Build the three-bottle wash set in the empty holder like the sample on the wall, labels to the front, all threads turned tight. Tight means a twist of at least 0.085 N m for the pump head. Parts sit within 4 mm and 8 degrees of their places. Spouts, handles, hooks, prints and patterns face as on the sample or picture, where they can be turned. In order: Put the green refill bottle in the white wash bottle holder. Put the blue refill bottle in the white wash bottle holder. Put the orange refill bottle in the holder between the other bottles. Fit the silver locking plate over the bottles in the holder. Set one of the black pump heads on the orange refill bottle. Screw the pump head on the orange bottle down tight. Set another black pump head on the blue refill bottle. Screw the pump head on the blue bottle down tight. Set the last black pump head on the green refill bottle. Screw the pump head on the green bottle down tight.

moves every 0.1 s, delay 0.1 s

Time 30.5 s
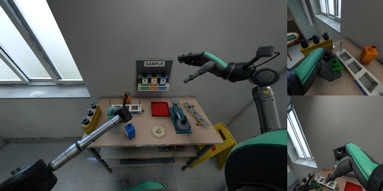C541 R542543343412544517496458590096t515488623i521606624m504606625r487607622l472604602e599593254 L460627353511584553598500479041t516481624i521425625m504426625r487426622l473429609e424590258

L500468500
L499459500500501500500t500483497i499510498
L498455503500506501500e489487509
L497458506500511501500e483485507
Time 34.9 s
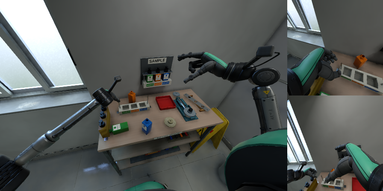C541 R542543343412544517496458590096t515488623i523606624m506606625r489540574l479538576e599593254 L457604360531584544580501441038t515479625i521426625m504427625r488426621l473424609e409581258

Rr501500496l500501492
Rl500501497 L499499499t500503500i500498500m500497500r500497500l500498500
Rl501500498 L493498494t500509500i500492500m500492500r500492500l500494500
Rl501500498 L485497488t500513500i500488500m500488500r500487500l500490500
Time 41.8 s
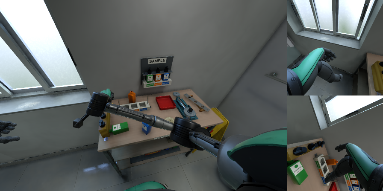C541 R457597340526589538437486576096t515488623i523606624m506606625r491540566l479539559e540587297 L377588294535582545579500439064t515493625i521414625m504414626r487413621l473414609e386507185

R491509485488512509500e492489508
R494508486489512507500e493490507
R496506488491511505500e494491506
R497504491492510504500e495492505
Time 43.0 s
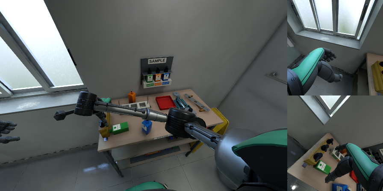C541 R452603329516599505467500595096t515488623i523606624m506606625r491540566l479539559e535579303 L377589294535582545579500439064t515493625i521414625m504414626r487413621l473414609e386507185

hold
R501502500t500503501i500494501m500497500
R500508500t500509501i500488501m500491500
R500516500t500512501i501486501m500488500
R501524501t500511500i501488500m500488500
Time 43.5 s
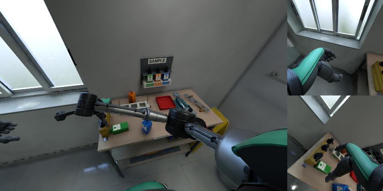C541 R452605329516598506467500594094t515491624i523599625m506603625r491540566l479539559e535579302 L377589294535582545579500439064t515493625i521414625m504414626r487413621l473414609e386507185

R502531501t500511500i500490500m500488500
R502534501t500506500i500496500m500489500
R503533501t500507500i500496500m500495500e507508496
R504526501t500502500i500499500m501500500
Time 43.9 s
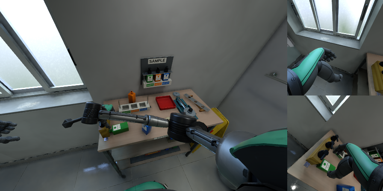C541 R452617329517598506467500594066t515505624i524585626m506587625r491540566l479539559e537583300 L377589294535582545579500439064t515493625i521414625m504414626r487413621l473414609e386507185

R503519501t500513500i499493500m500496500r500500498l500500499
R501509500t500502500i500499500m500498500r499500500l500500501
Rt500510499i500495499m500494499r500500499l500500499
R500499500t500496500i500502500m500501500r500500501l500500501
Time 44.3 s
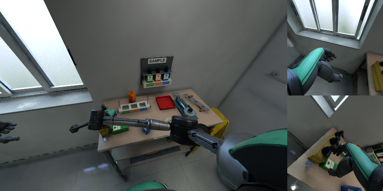C541 R453625330517598506467500595053t515514625i523581626m506583625r490540565l479539559e539585299 L377588294535582545579500439064t515493625i521414625m504414626r487413621l473414609e386507185

R500500500m500501500
R501502500
R503508502500501500500t500498500
R506515503
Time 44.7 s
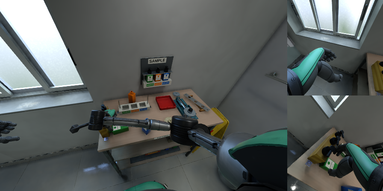C541 R453626330516598506467500595057t515511624i523583626m506583625r490540566l478539560e539585299 L377588294535582545579500439064t515493625i521414625m504414626r487413621l473414609e387507185

R506518503500501500500
R505517503
R504516502
R503516501
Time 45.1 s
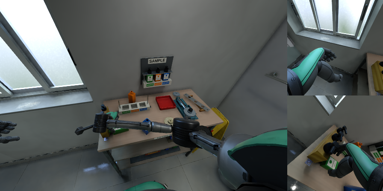C541 R455632331517598506469500595057t515510624i523583626m506583625r490540566l478539560e541587297 L377588294535582545579500439064t515493625i521414625m504414626r487413621l473414609e386507185

R503516500
R503516501
R503516501
R502514501
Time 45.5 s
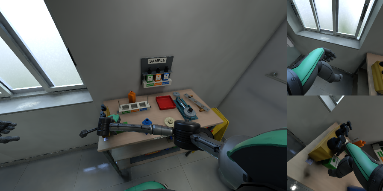C541 R457639331517598506469500595058t515510624i523583626m506583625r490540566l478539560e542589296 L377588294535582545579500439064t515493625i521414625m504414626r487413621l473414609e387507185

R501508500
hold
hold
hold
hold
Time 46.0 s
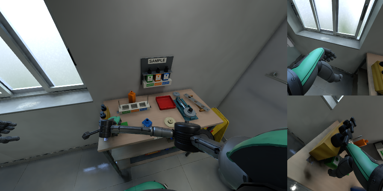C541 R457643332517598506469500595058t515510624i523583626m506583625r490540566l478539560e542590295 L377588294535582545579500439064t515493625i521414625m504414626r487413621l473414609e386507185

Rt500504500i500497500m500497500
Rt500509500i500491500m500491500
Rt500504500i500499500m500499500
Rt500512499i500495499m500495499r500500498l501500498
R501500500t500503500i500496500m500496500r499500500l501500500
Rt500503500
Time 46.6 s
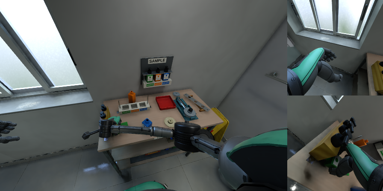C541 R457643332517598506469500595046t515518624i523578625m506579625r490540566l479539560e542590295 L377588294535582545579500439064t515493625i521414625m504414626r487413621l473414609e386507185

Rt500505499i500498500m500498500
R500500500t501517497i500494499m500495499r500500497l500500498
Rt502527493i499490498m500491497
Ri499489498m500489497l501500497
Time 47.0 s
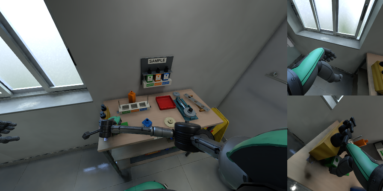C541 R457643332517598506469500595042t515519624i524576626m506576625r490540565l479539559e543590295 L377588294535582545579500439064t515493625i521414625m504414626r487413621l473414609e386507185

Rt502526493i499486497m500487496r500500497l501501497
hold
Rr500500497l500500498
Rr500501497l500500498
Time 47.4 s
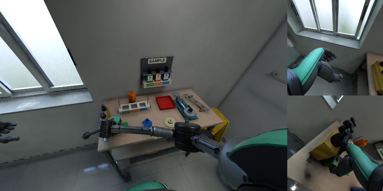C541 R457643332517598506469500595040t515520624i524575625m507576625r490540561l479540555e543590295 L377588294535582545579500439064t515493625i521414625m504414626r487413621l473414609e386507185

Rt502524494i498488498m499488497l500500498
R501498500t502523494m499489497r500501497l500501498
R504492501l500501498
R507485502t502522495i499489498r500501498e507495507
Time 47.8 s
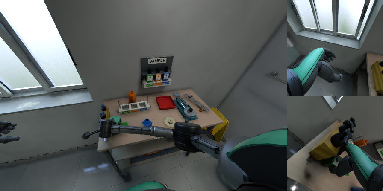C541 R457643332517598506469500595040t515520624i523576625m506576625r490541558l478540553e543590295 L377588294535582545579500439064t515493625i521414625m504414626r487413621l473414609e387507185

R509480503499501501500l500501499e510494508
R511476503499502503500e513495506
R515469505498504506500m500490497r500501499l500501499e519495505
R517465506497506509500e523496505
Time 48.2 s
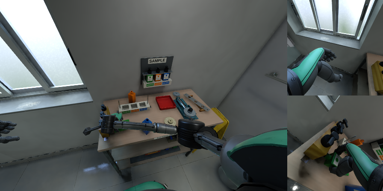C541 R461635333515599505470500595040t515520624i523576625m506576625r490542557l478541551e547588297 L377588294535582545579500439064t515493625i521414625m504414626r487413621l473414609e387507185

R516467506497508512500e523498502
R514473506497510514500
R509481505497511515500
R505489504497511515500
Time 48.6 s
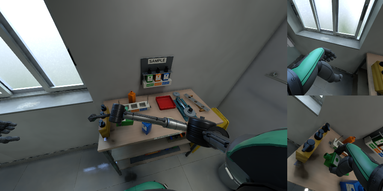C541 R467622335498600500481499598040t515520624i523576625m506576625r490542556l478542551e557587298 L377588294535582545579500439064t515493625i521414625m504414626r487413621l473414609e386507185

R504493503498511515500
R504494504499511515500
R504493503500511515500
R503493503500511515500
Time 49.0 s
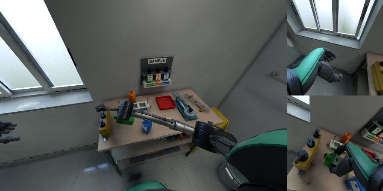C541 R468618337476597499497500600040t515520624i523576625m506576625r490542556l478542551e563590294 L377589294535582545579500439064t515493625i521414625m504414626r487413621l473414609e386507185

R504494503501511515500
R503494502501511515500e511506489
R503494502502511515500e511506489
R503494502503511515500
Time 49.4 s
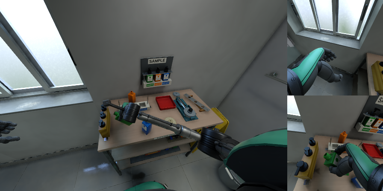C541 R468616338455589506513500599040t515520624i523576625m506576625r490542556l478542551e568593289 L377589294535582545579500439064t515493625i521414625m504414626r487413621l473414609e386507185

R503494502504511515500
R503494502504511515500
R503494501504511514500
R503494501505511514500
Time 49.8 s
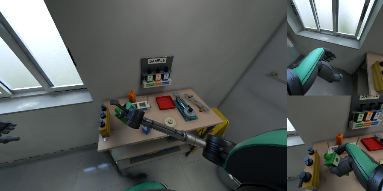C541 R469613340439577519529500596040t515520624i523576625m506576625r490542556l478542551e571597283 L377588294535582545579500439064t515493625i521414625m504414626r487413621l473414609e386507185

R502494502506511514500
R502494502506511514500
R501495501507511514500e498508485
R501495501508512514500e496508485
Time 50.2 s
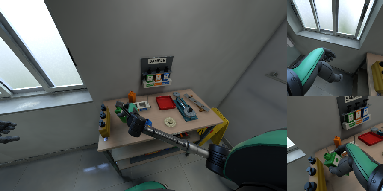C541 R470610341429561535544500590040t515520624i523576625m506576625r490542556l478542551e572601276 L377588294535582545579500439064t515493625i521414625m504414626r487413621l473414609e386507185

R501495501508512513500
R501495502508511513500
R501495502509511512500
R501495501509511512500
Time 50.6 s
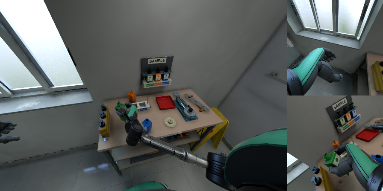C541 R470607343427542553559500581040t515520624i523576625m506576625r490542556l478542551e569604270 L377588294535582545579500439064t515493625i521414625m504414626r487413621l473414609e386507185

R501495501509510511500
R501496501508509509500
R500497501507507506500
R500498501505505504500
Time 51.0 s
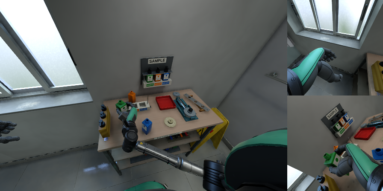C541 R471604344430523568570500572040t515520624i523576625m506576625r490542556l478542551e564607265 L377588294535582545579500439064t515493625i521414625m504414626r487413621l473414609e386507185

hold
hold
R500500500500500501500
R500502500 L500503500
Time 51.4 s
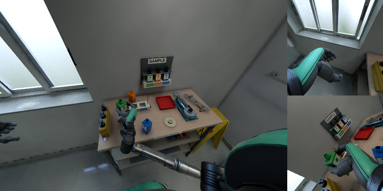C541 R471604344433518572573500568040t515520624i523576625m506576625r490542556l478542551e563607264 L377588294535582545579500439064t515493625i521414625m504414626r487413621l473414609e386507185

R500509500e501508503 L500510500e499513498
R500518500e502518504 L500518500e499524497
R500526500499500499500e501525502 L500525501e499531497
R500526501e500525500 L500526501e499531498
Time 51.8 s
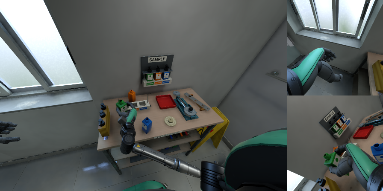C541 R471605343433517572573500568040t515520624i523576625m506576625r490542556l478542551e563607264 L378589294535582545579500439064t515493625i521414625m504414626r487413621l473414609e386509183

R501524501e500524500 L500525500e500527499
R501522500e501523501 L500522499e501524499
R500519499e501523502 L500519499e502521500
R500518500e500523502 L500519500e502521500
